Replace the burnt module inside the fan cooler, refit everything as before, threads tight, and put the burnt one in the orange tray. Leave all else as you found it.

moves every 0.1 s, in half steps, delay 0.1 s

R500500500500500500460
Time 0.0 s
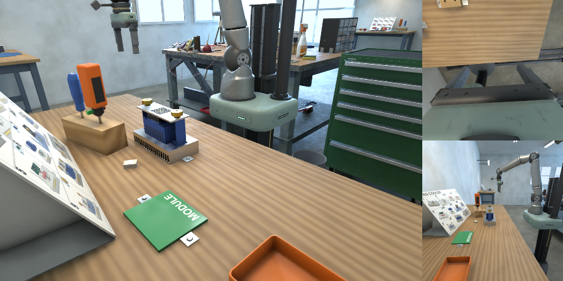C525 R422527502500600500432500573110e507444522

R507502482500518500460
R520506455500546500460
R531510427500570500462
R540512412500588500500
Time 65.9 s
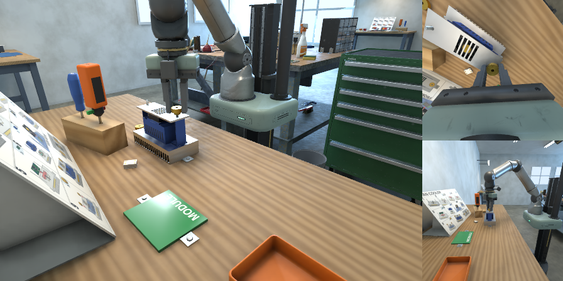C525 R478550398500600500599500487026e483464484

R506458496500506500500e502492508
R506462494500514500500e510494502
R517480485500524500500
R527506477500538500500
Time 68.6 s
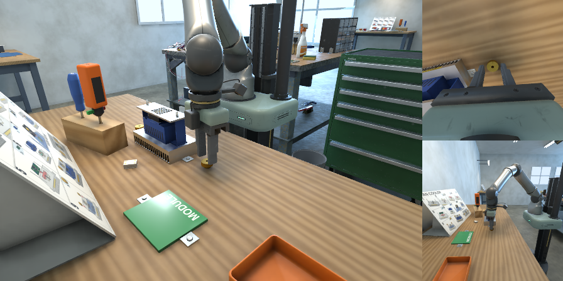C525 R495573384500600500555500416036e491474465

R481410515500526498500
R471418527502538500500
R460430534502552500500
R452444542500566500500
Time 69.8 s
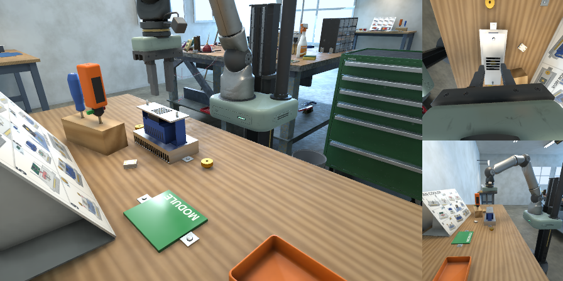C525 R467542410500600499431500428036e497454490

R496522504
R500508500
hold
hold
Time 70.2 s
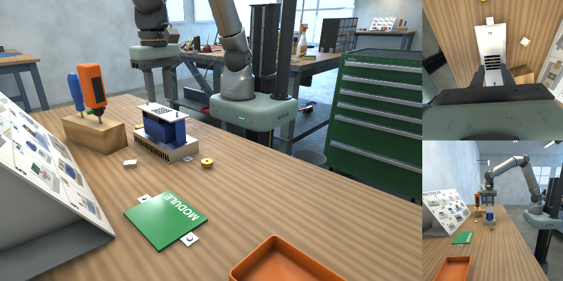C525 R466546411500600500427500432036e496455489

R500526500500500500540
R500552500
R500562498
R500562500
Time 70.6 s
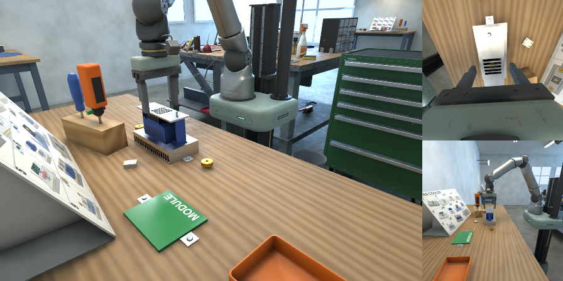C525 R466554411500600500427500432076e495456488

R500554500
R500542500
R500522500
hold
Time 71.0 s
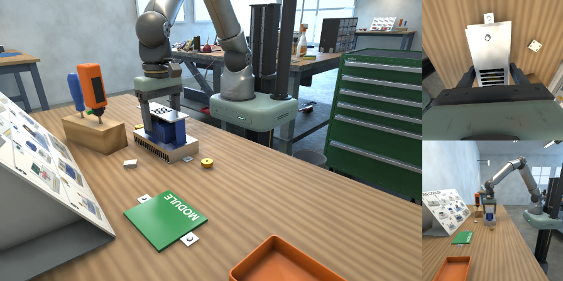C525 R466565411500600500427500432076e492459483

hold
hold
R500500500500500500460
R500500500500500500460
R500500500500500500460
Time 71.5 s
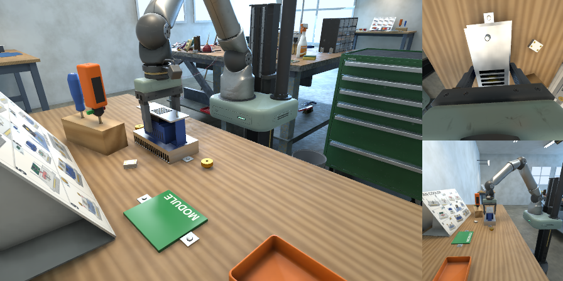C525 R466565411500600500427500432071e492459484

R500500500500500500490
R500500500500500500490
R500500500500500500490
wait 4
R500474500
R500448500
R500434500
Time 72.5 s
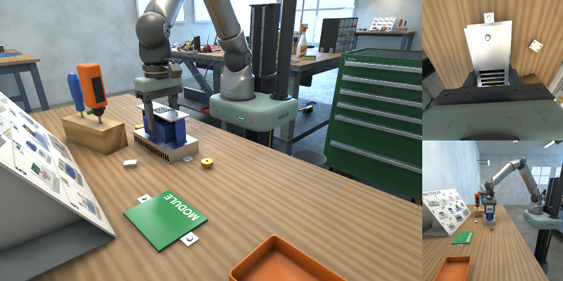C525 R466563411500600500427500432058e492459484

R500434500
R500434500
R500434500
R500436500
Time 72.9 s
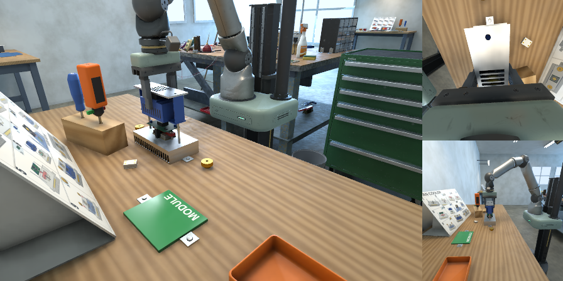C525 R466548411500600500426500432058e496455489

R504440504
R510454508
R517474517
R529504527
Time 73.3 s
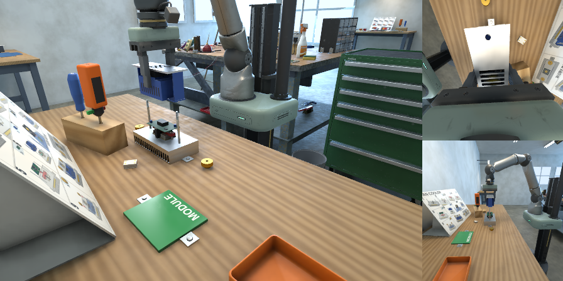C525 R467535412500600500427500432058e500451494

R538530538
R550552546
R556568553
R552576548
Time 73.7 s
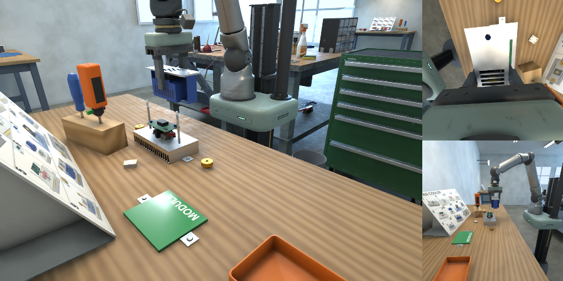C525 R475542420500600500426500432058e504449498

R538576538
R527572525
R517568517
R512566511
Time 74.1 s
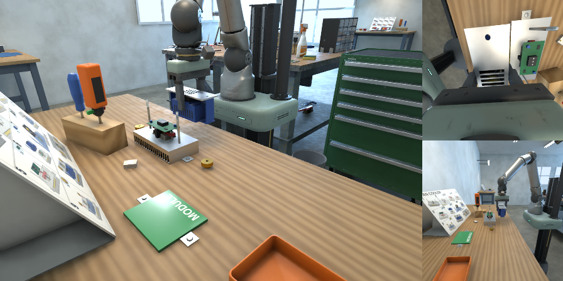C525 R484559428500600500427500432058e506448499

R506560506
R502544502
R500528500
hold
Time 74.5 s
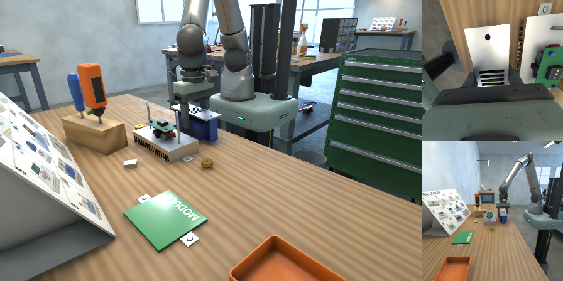C525 R486572430500600500427500432058e502451493

R500502500
hold
hold
R500500500498500500518
hold
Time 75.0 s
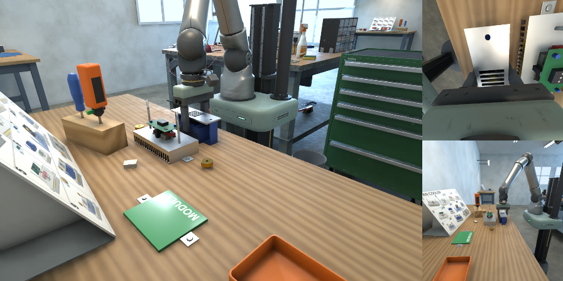C525 R486574430500600500427500432058e501452492

hold
hold
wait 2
R500474500
R500446500
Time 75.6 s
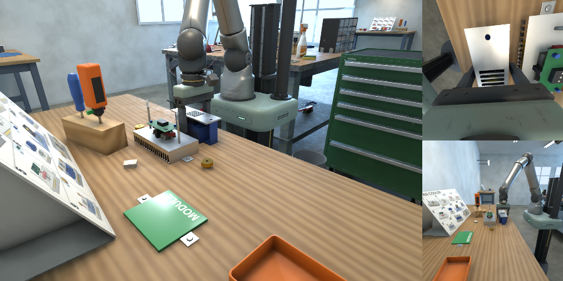C525 R486574430500600499427500432076e501451492

R500432502
R500432500
R492442492
R483456483
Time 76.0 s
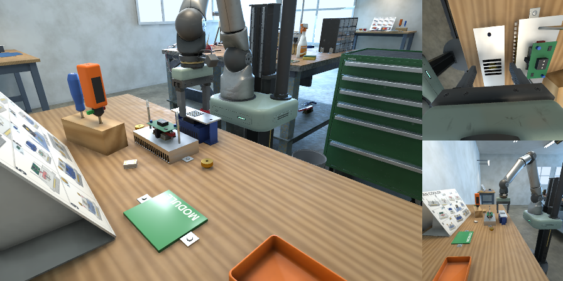C525 R486560430500600499427499432076e506448500

R465474468
R450490454
R437500439
R433500435
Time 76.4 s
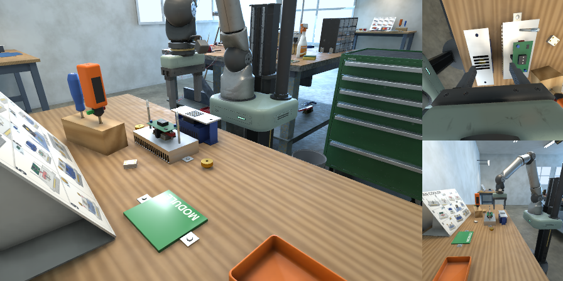C525 R479554423500600500427500432076e503449497

R442500447
R462502464
R481500483
R494500494
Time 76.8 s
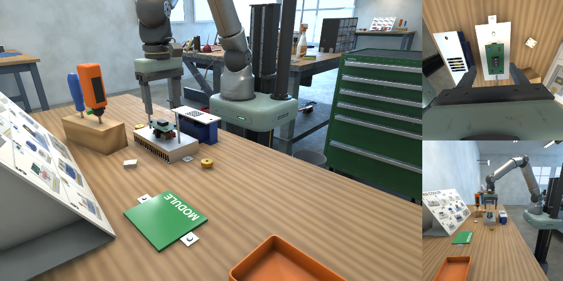C525 R466554412500600500427500432076e495456488

hold
hold
R500522500500500500460
R500542500500500500460
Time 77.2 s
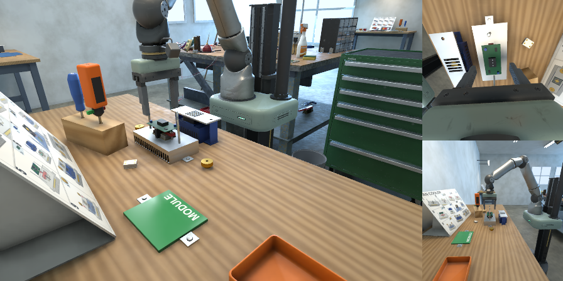C525 R466554411500600500427500432076e494456488

R500546498502500500460
R502534500500500500488
R502520500
hold
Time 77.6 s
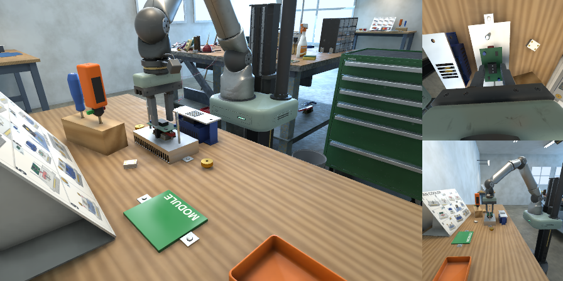C525 R466563411500600500427500432034e492458484

hold
hold
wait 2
R500500500500500500466
hold
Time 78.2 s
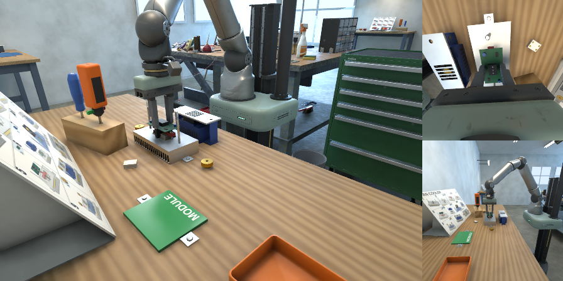C525 R466563411500600500427500432034e492459484

hold
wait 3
R498490500
R498480500
R500470500
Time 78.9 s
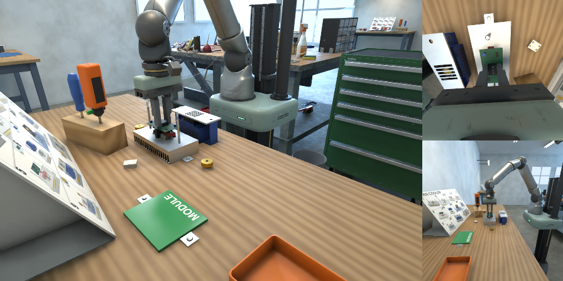C525 R466563411500600500427500432019e492459485

R500460500
R500464500
R500482500
R500490500
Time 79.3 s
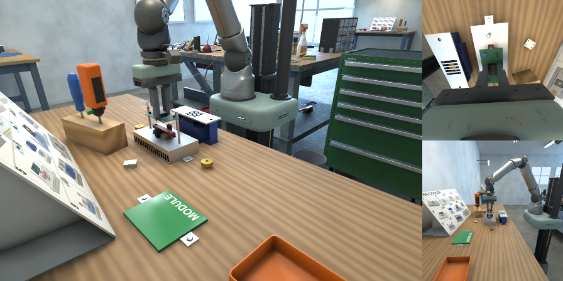C525 R466557411500600500427500432019e493457487

hold
hold
hold
hold
R500466500
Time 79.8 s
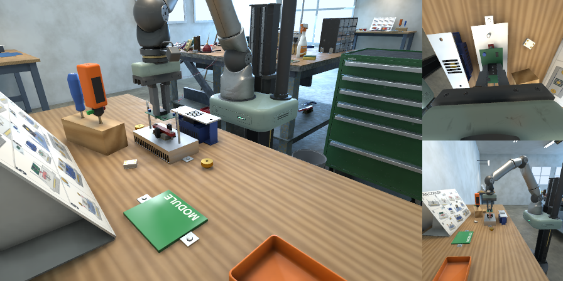C525 R466556411500600500427500432019e494457487

R500426500
R500398500
R500390498
R504400490
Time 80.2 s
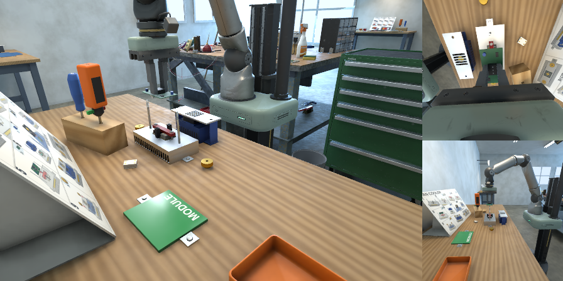C525 R466538411500600499427500432019e497454491

R509418480
R516446465
R520472453
R525502437
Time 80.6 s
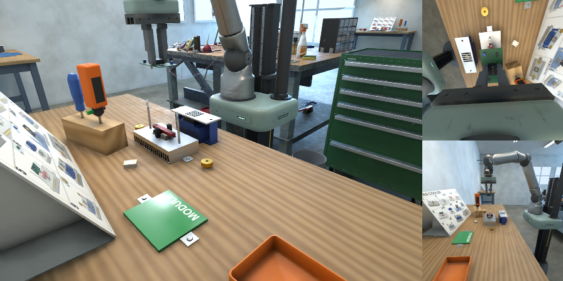C525 R468522405500600500427500432019e499453491

R529526427
R534552419
R534568419
R531580427
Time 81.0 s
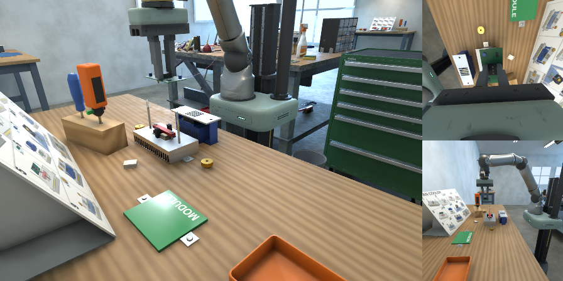C525 R475530388500600500427500432019e497461478

R525586439
R518590455
R513594469
R509600482
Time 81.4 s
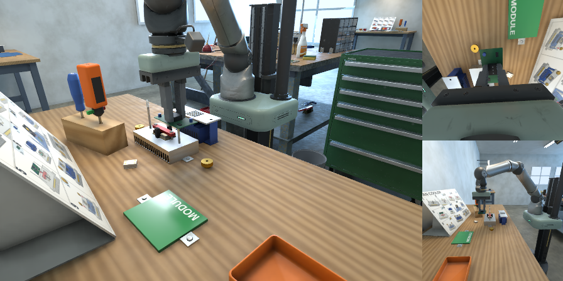C525 R480550376500600500427500432019e496472464

R504604490
R502594496
R500576498
R500554500
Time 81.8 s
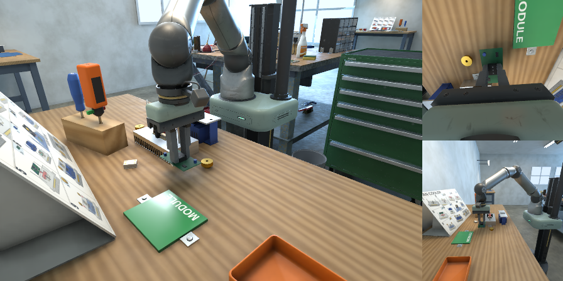C525 R481571374500600500427500432019e494479458

R500534500
R500514502
hold
hold
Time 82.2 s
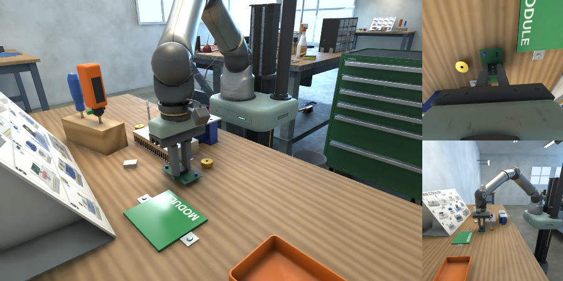C525 R481578374500600500427500432019e493482456

hold
R500500500500500500515
hold
hold
hold
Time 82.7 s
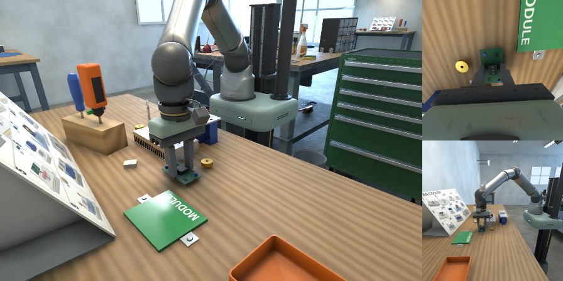C525 R481578374500600500427500432034e493482456

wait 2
R498472500500500500532
R498442500
R496416506500504500500
R492404510498508498500
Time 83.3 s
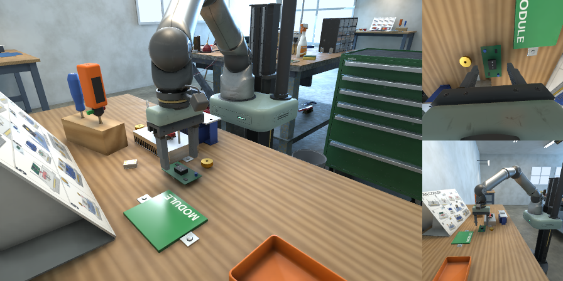C525 R481569374500600500426500432066e493480458

R483402519494514496500
R475408529492520494500
R466416537490528492500
R458424544488534491500
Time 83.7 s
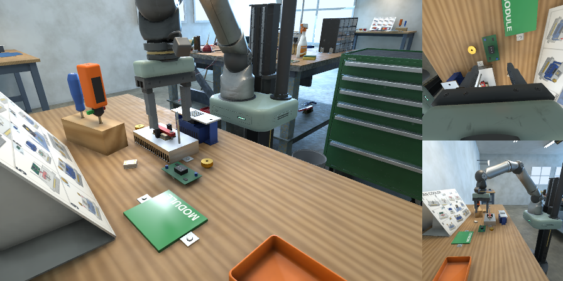C525 R475546380504600493416500445066e493467470

R447432556484542491500
R439438563480548491500
R431444569476552491500
R429446571474554495500
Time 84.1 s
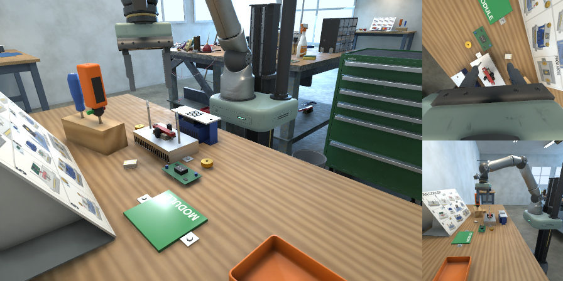C525 R464533392505598479404500473066e494458484

R427448573474554497500
R427450571476554499500
R429460567478550503500
R433472561480546505500
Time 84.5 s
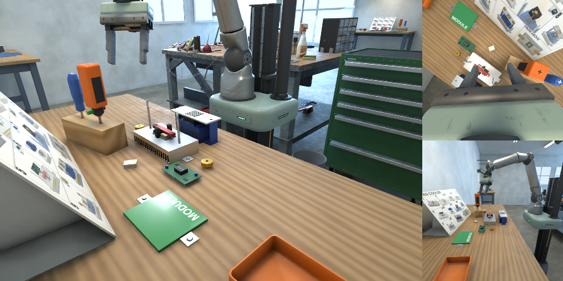C525 R447522408494591460401500515066e501448502

R441490555482540505500
R450508548486534505500
R460528538488528505500
R467546531492522506500
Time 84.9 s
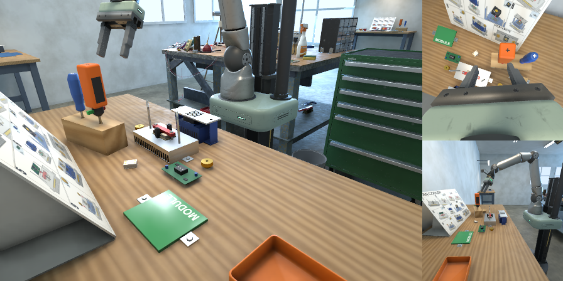C525 R435521420477585452410500544066e507445511

R475562523494516504500
R485570515496512502500
R492562508498506502500
R498546502
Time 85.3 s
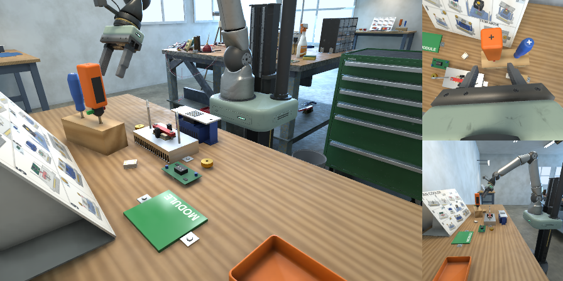C525 R431535425470582452416500554066e505445511

R500524502
R500508502
R500500500
hold
hold
